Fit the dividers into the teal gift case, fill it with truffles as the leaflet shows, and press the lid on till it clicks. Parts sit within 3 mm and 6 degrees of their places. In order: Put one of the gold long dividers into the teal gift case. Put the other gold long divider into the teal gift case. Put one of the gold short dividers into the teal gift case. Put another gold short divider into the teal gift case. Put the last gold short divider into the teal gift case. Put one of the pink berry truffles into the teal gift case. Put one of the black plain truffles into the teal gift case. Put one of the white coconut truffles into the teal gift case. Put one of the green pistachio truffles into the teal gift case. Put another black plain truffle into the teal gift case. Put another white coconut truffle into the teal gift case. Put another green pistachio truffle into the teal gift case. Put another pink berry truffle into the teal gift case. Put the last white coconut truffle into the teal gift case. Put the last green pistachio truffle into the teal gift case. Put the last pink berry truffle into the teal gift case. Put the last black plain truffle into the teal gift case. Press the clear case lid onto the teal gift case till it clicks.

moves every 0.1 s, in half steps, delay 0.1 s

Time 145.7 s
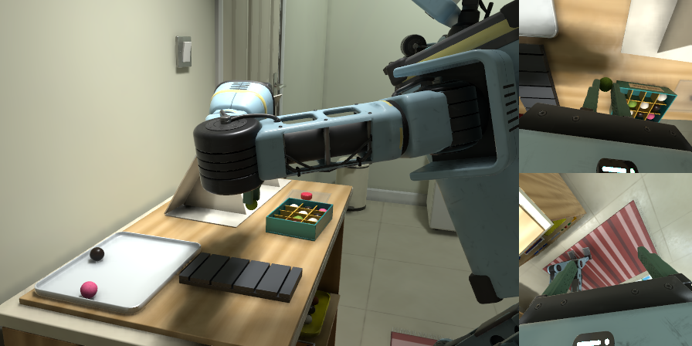C516 R614557620500600500562500578110e686522601 L496585490500600500545500590021e488541412

L573500578500494500500e494506595
L565500575500494500500e499506594
L556500571
L539506553501496498500
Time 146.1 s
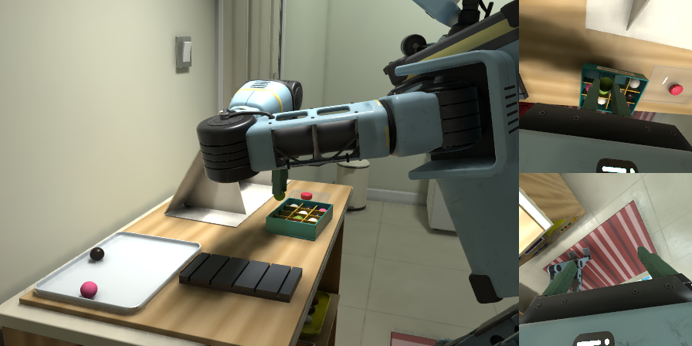C516 R614557620500600500562500578110e686522601 L511585506500600500540501592021e487543433

L525512534
L513522516
L506528506
L501520503
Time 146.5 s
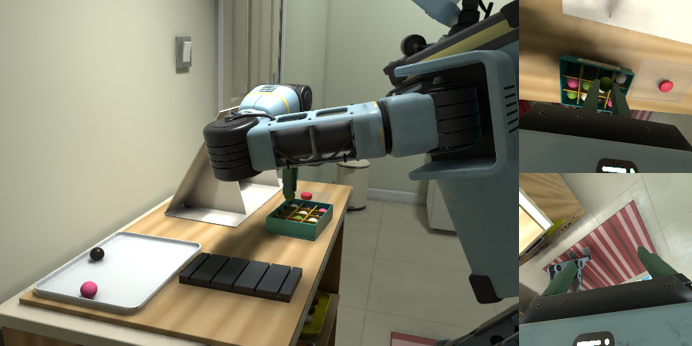C516 R614557620500600500562500578110e686522601 L516588513500600500539500592021e488546443

L500508500
hold
hold
hold
L497512501
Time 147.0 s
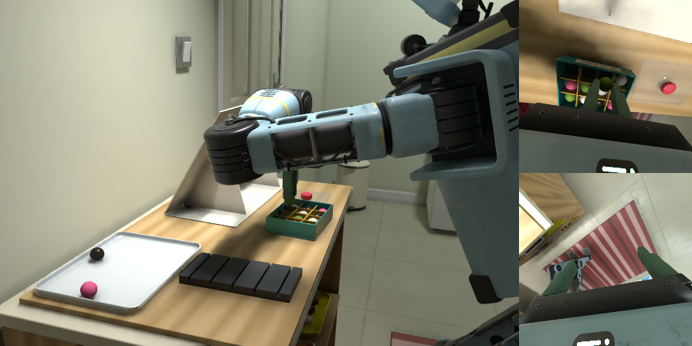C516 R614557620500600500562500578110e686522601 L516590513500600500539500592021e488547442

L497526501
L498532499
L501528498
L500518500
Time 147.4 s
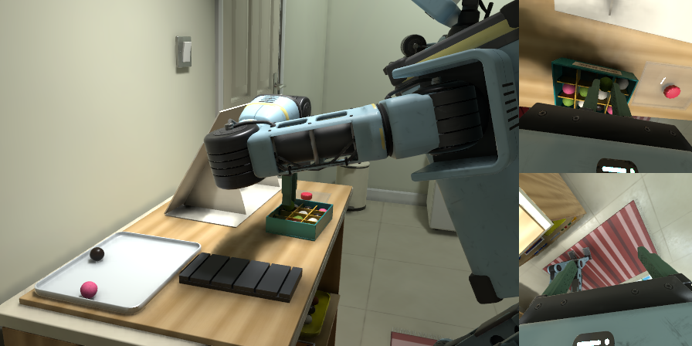C516 R614557620500600500562500578110e686522601 L516594513500600500539500592021e489549442

L500506500499500502511
hold
L500500500
hold
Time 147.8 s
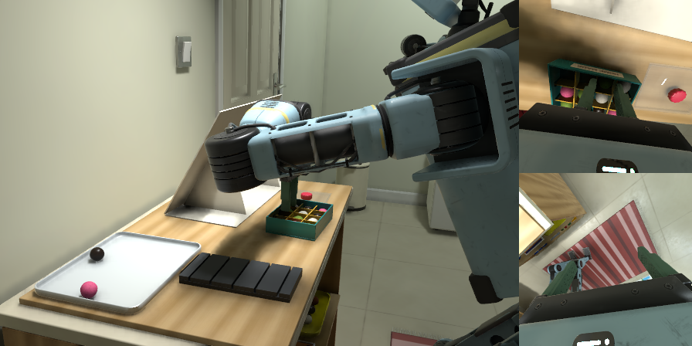C516 R614557620500600500562500578110e686522601 L516597513500600499539501592032e489550442

L500498500
L500484500
L498468499
L490454491
L478450475e489468473
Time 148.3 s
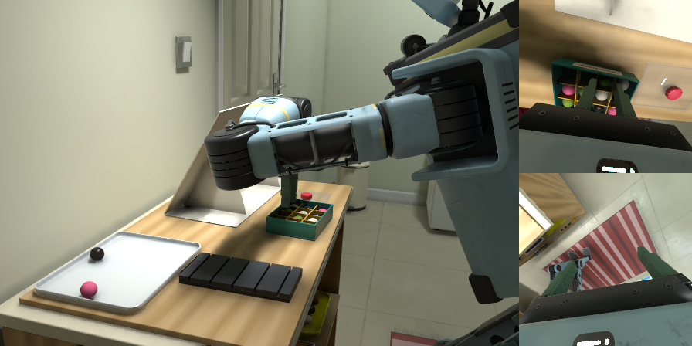C516 R614557620500600500562500578110e686522601 L516593513500600500539500592032e489549442

L458464455e488472443
L442486436e492484420
L431496427
L429500423
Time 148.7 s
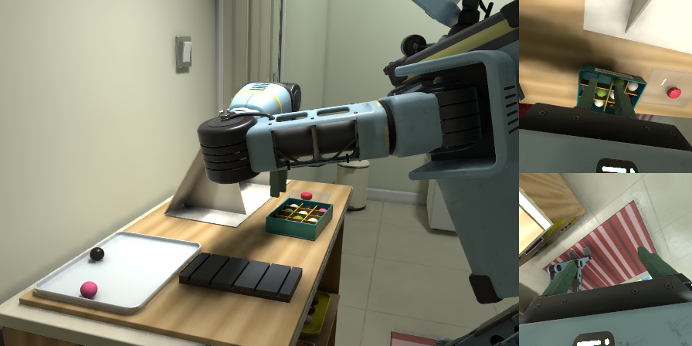C516 R614557620500600500562500578110e686522601 L507586504500600500539500592032e487544431

L429500423
L429500423
L427500422
L427502422
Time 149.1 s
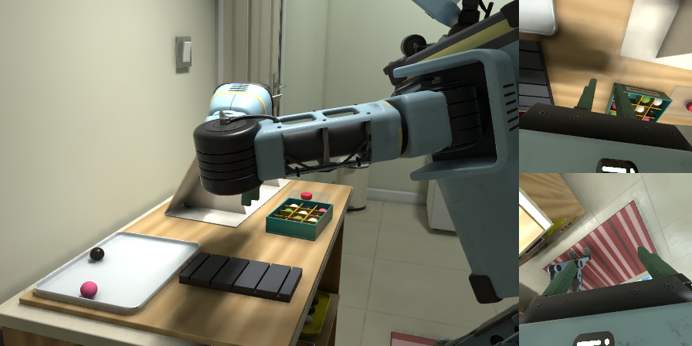C516 R614557620500600500562500578110e686522601 L492586487500600500539500592032e488542411

L427502422e522482428
L427500422e523478434
L429500423
L429500423
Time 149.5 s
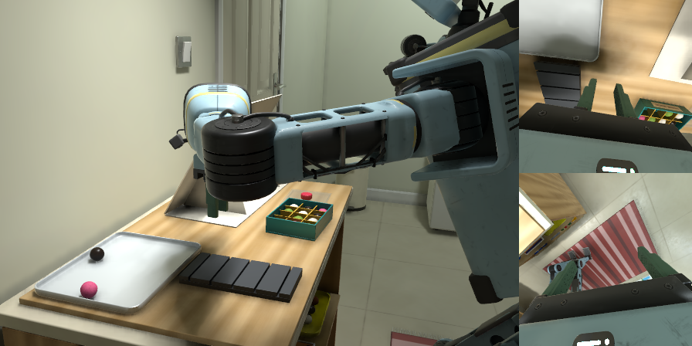C516 R614557620500600500562500578110e686522601 L476586470500600500539500592032e493538395

L427500422
L427500422
L427500422
L427500422
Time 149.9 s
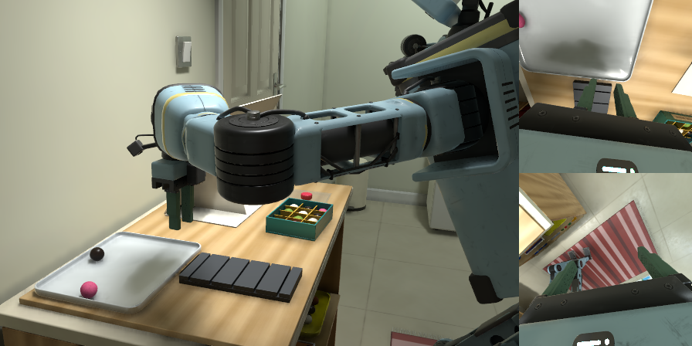C516 R614557620500600500562500578110e686522601 L460586453500600500539500592032e498536386

L428500425
L429500423
L429500423
L431504424
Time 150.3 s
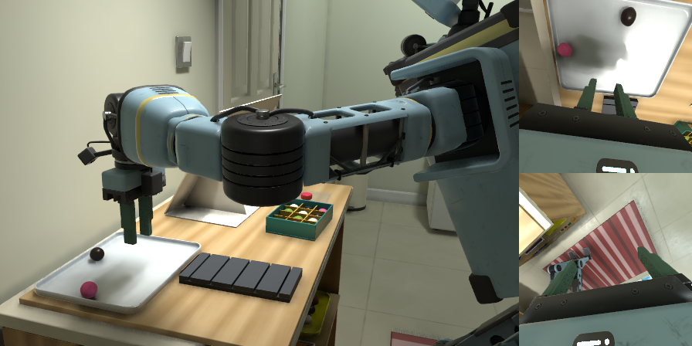C516 R614557620500600500562500578110e686522601 L444586436500600501539499592032e500535383

L440518435e494498508
L451532450
L471536471
L489534488
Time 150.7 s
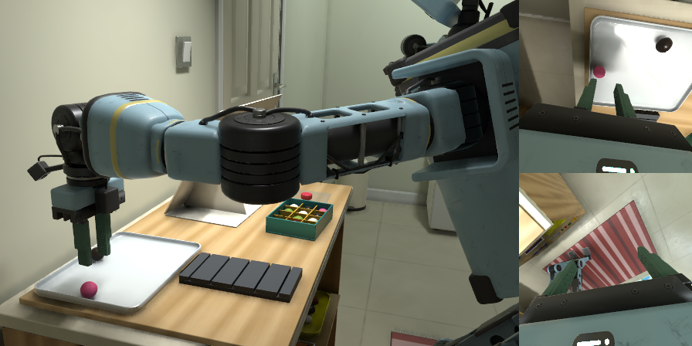C516 R614557620500600500562500578110e686522601 L431589422500600501539499592032e498535385

L497520498
hold
hold
hold
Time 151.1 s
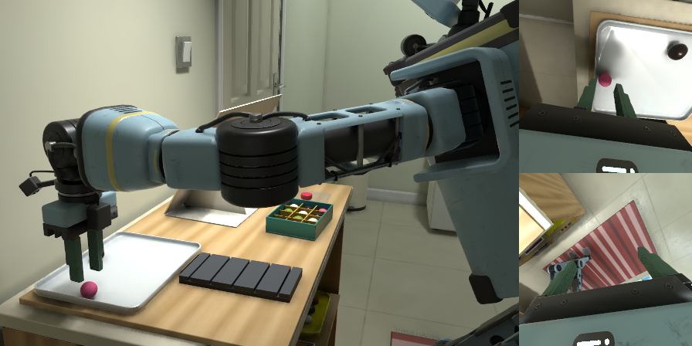C516 R614557620500600500562500578110e686522601 L429594420500600500539500592032e498537385

hold
L503510499
L503520499498500499500
L501524498
L500522500
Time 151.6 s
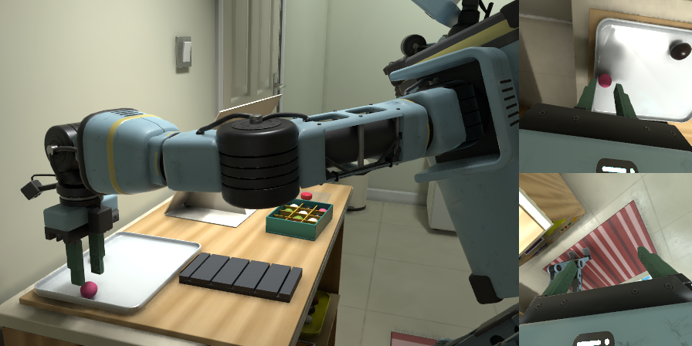C516 R614557620500600500562500578110e686522601 L430596420500600500539500592032e498537385

L500514500
hold
hold
L502500501500500500487
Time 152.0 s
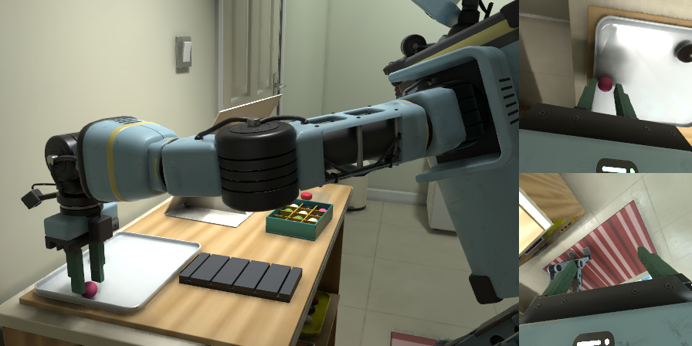C516 R614557620500600500562500578110e686522601 L430599420500600500539500592032e498538386

hold
hold
hold
L500498500
L500484500500500500496
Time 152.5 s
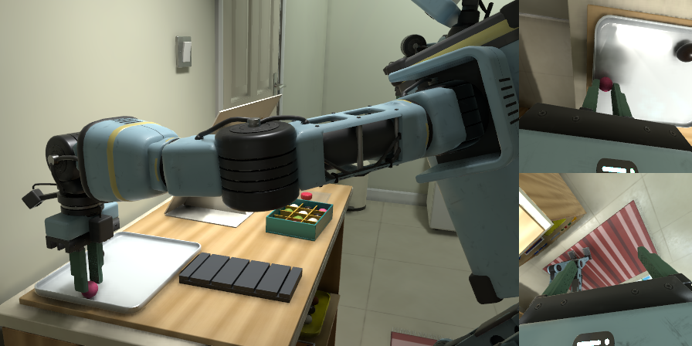C516 R614557620500600500562500578110e686522601 L430599420500600500539500592022e498538386

L500466500
L507446507
L518434520
L540448541
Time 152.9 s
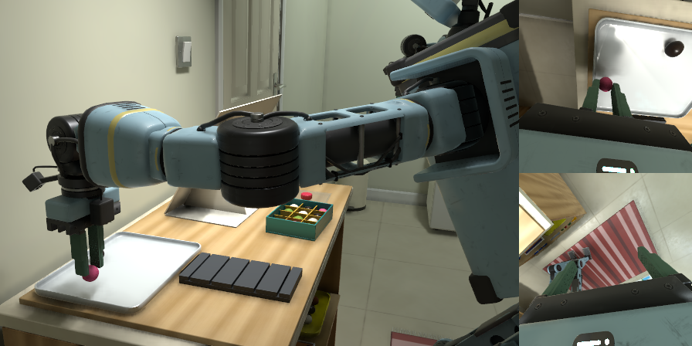C516 R614557620500600500562500578110e686522601 L431590421500600500539500592022e498536385

L558470561
L570488571
L574498576
L576502578e499496502
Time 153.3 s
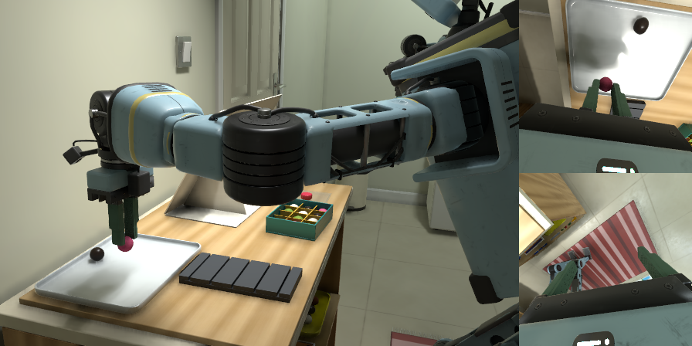C516 R614557620500600500562500578110e686522601 L444584435500600499539501592022e500535382

L577502579503500499500
L576500578
L577502579
L576500580
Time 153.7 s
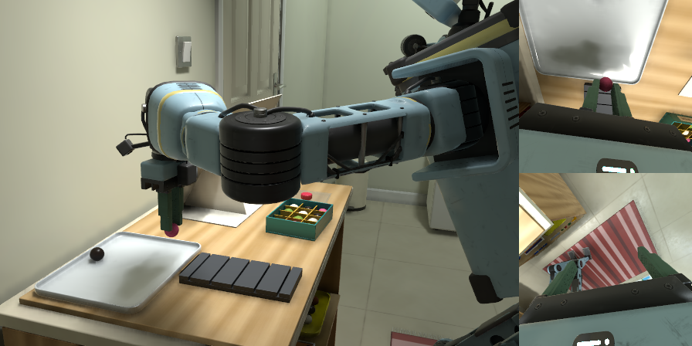C516 R614557620500600500562500578110e686522601 L461584451499600500539500592022e499535384

L573500578
L576500578e476508546
L576500578
L574498576
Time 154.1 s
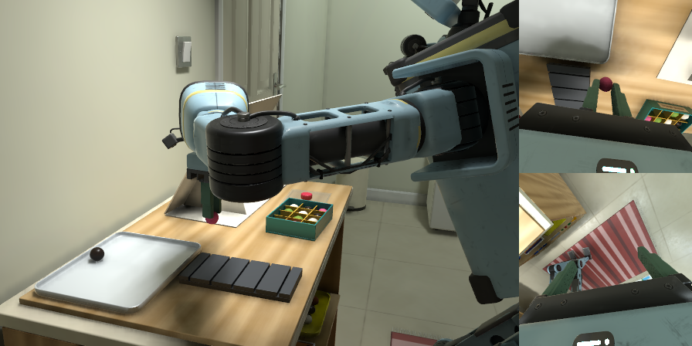C516 R614557620500600500562500578110e686522601 L477585469499600500539501592022e494537393

L574500576
L576500578501500498500
L577500579e480512583
L576500578e484508588
